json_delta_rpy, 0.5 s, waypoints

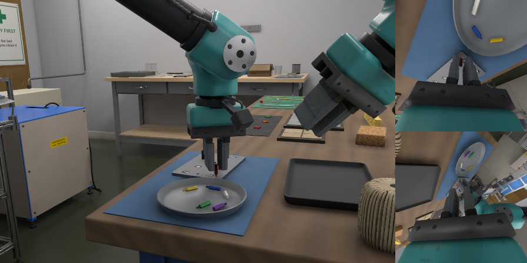R 693 -192 138, -13 67 -73, -79 38 49, 14. L 731 -8 35, 0 0 -100, -74 67 0, 12. Camera 249 -349 224, 77 60 -22, 62 -79 -2

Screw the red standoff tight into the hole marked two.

{"right": {"position": {"x": 0.2, "y": 0.1, "z": 0.3}}, "left": {"position": {"x": 0.2, "y": 0.0, "z": 0.3}, "rotation": {"roll": 0.4, "pitch": -0.3, "yaw": 60.8}}}
